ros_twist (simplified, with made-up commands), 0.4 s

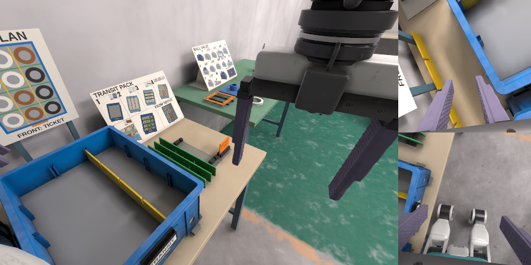R 371 15 1088, 0 0 -100, 0 -100 0, 128. L 220 746 922, 34 2 -94, -48 -86 -19, 40. Base. Camera 148 41 1292, 72 38 -58, 47 -89 0

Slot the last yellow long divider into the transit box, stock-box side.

right_twist: {linear: {x: 0.000, y: 0.000, z: 0.000}, angular: {x: 0.00, y: 0.00, z: 0.00}}
right_gripper: {position: 0.128}
left_twist: {linear: {x: -0.054, y: 0.141, z: -0.154}, angular: {x: 0.03, y: -0.17, z: 0.64}}
left_gripper: {position: 0.040}
cmd_vel: {linear: {x: 0.000, y: 0.000}, angular: {z: 0.000}}
